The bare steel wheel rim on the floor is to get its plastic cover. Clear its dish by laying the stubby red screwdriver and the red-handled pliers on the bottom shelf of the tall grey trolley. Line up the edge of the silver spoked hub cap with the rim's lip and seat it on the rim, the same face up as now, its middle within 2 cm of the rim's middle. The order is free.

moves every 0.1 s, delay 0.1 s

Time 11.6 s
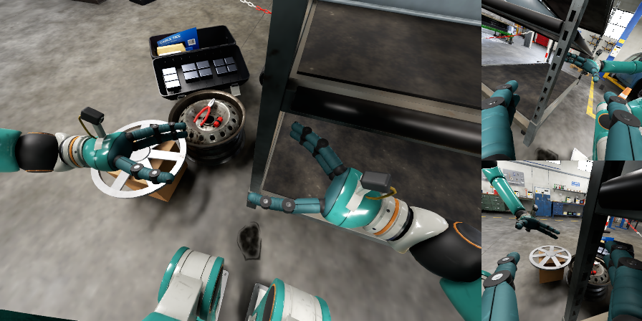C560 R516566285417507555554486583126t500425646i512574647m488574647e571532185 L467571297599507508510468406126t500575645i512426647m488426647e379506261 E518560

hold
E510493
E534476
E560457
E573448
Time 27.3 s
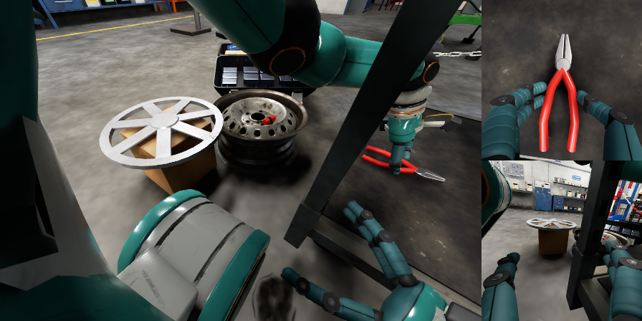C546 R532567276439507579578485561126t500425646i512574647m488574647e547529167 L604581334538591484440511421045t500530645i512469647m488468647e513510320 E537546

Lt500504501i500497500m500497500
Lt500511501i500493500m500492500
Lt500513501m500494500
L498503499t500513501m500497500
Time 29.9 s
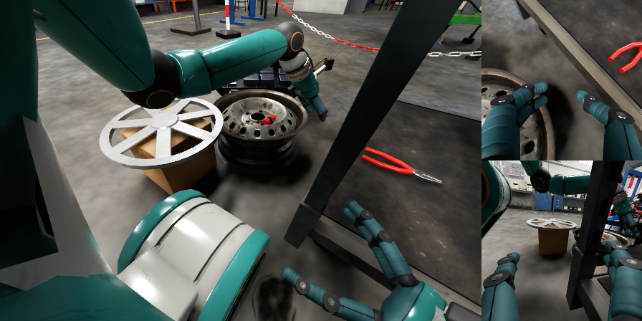C546 R532567276439507579578485561126t500425646i512574647m488574647e547529167 L557568377558580514526498403043t500531645i512471646m488471646e461526327 E537546

L466503532496482496500e481500497
L464505533496482496500
L463510533497482496500
L465515533497483496500
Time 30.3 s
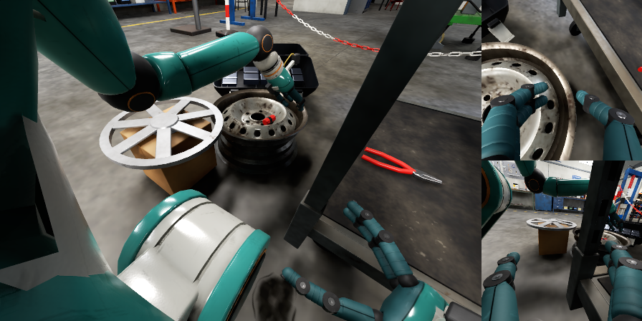C546 R532567276439507579578485561126t500425646i512574647m488574647e547529167 L542570391558578525550490414043t500531645i512471646m488470646e453527325 E537546

L467519532497484497500
L473518525498488498500
L481516517499492498500
L490509509
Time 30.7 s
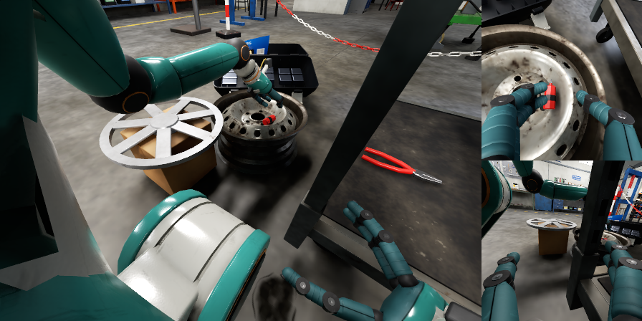C546 R532567276439507579578485561126t500425646i512574647m488574647e547529167 L528577404555576534568484428043t500531645i512471646m488470646e451527324 E537546

L497503502500499500500
L500500500
hold
hold
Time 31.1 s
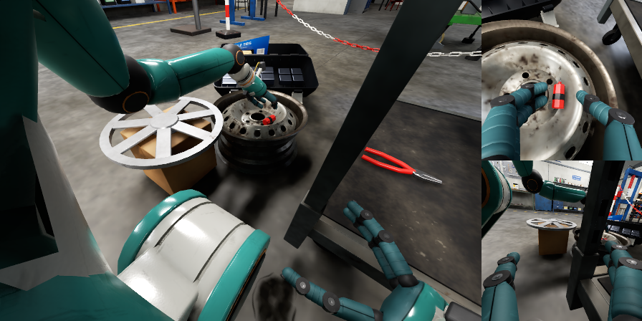C546 R532567277439507579578485561126t500425646i512574647m488574647e547529167 L525579406555576536570483431043t500531645i512471646m488470646e451527324 E537546

hold
hold
L501500500
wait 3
L504511502
L507522504500501500500
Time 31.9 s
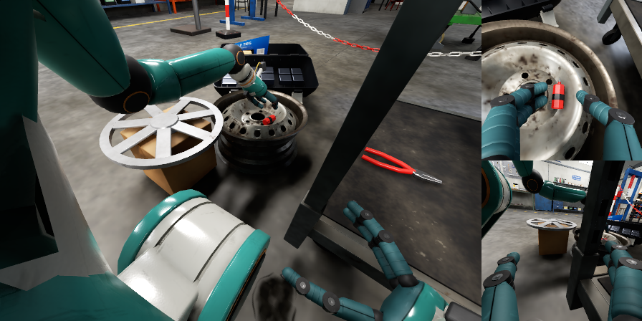C546 R532567276439507579578485561126t500425646i512574647m488574647e547529167 L526580407555576536570483430043t500531645i512471646m488470646e451527324 E537546

L507526503
L504523502500501500500
L502520501
L500516501t500496500i500504500m500504500
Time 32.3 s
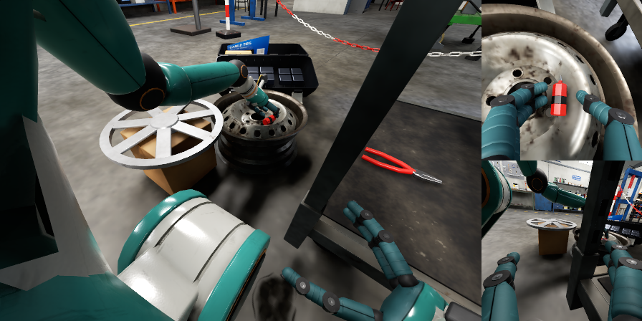C546 R532567276439507579578485561126t500425646i512574647m488574647e547529167 L528590408555576535569482429043t500531645i512471646m488470646e457526326 E537546

L500510500t500495500
L500506500t500495500i500504500m500504500
Lt500495500i500504500m500504500
Lt500495500i500504500m500504500
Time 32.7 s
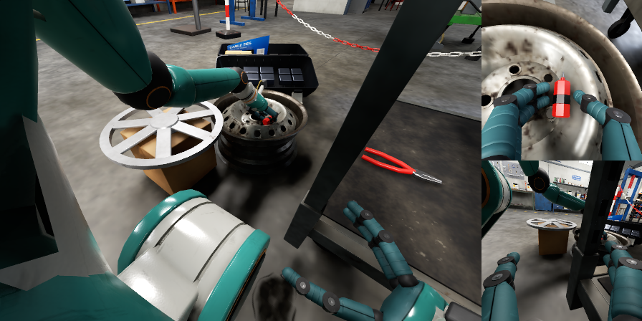C546 R532567276439507579578485561126t500425646i512574647m488574647e547529167 L528594408555575535569483429034t500526645i512474646m488475646e460526326 E537546

Lt500495500i500504501m500504501
Lt500495500i500504501m500504501
L500501499t500495500i500505500m500504501
Lt500499500i500506500m500505500
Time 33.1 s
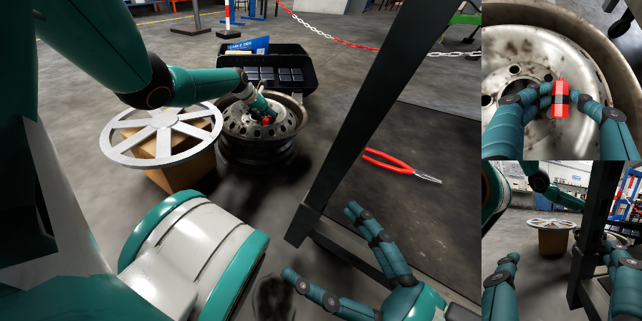C546 R532567276439507579578485561126t500425646i512574647m488574647e547529167 L528594408555576535569483429025t500521646i512479647m488479647e460526326 E537546

Li500506500m500500499
Lt500496499i500502499m500502499
Lt500489496i500505497m500506498
Lt500484494i500509496m500510497
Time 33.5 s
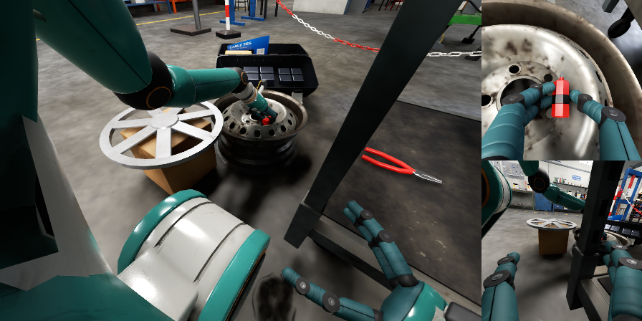C546 R532567276439507579578485561126t500425646i512574647m488574647e547529167 L528594408555576535569483429023t500521646i512482647m488479646e460526326 E537546

Lt500483493i500511496m500512496
Lt500485494
hold
Li500512496
L500499500
L501488498500501500500
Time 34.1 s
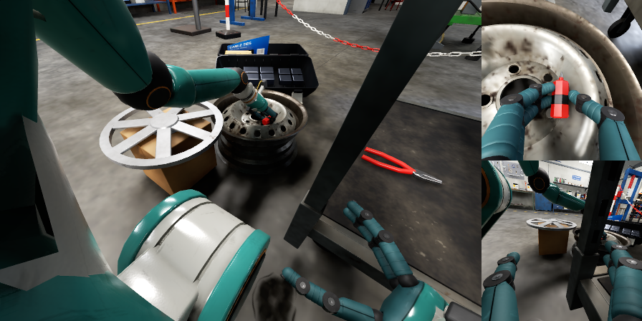C546 R532567277439507579578485561126t500425646i512574647m488574647e547529167 L528594408555576535569483429020t500518645i512482646m488480646e460526326 E537546

L502475497500502500500t500488496i500510497m500510498
L503464496500503500500t500490497i500508498m500509498
L505459493500503500500t500489496i500509497
L509459486500505500500t500488495i500510496m500511496
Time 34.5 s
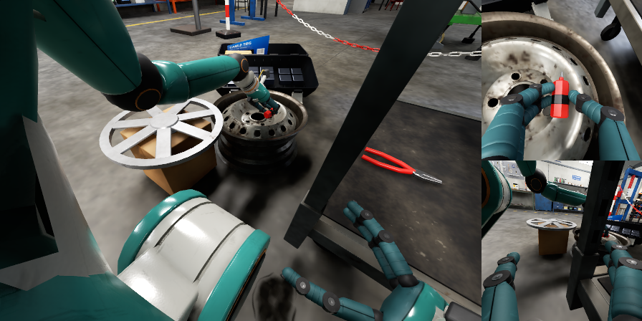C546 R532567276439507579578485561126t500425646i512574647m488574647e547529167 L529583406556576533566483427021t500518645i512481647m488480647e455526325 E537546

L515463478500508499500t500486495i500512496m500512496e488498501
L520475469500511499500
L524486462499513500500
L527494457499514500500t500486494
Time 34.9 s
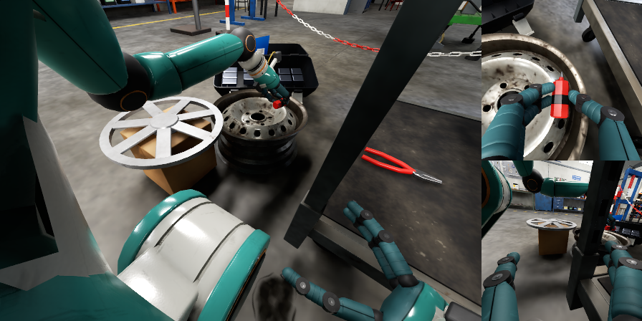C546 R532567276439507579578485561126t500425646i512574647m488574647e547529167 L536569395560576526557483419020t500518645i512482647m488480647e450526325 E537546

L528498455500515500500
L528500455500515500500
L528500455500514499500
L528500456500514499500
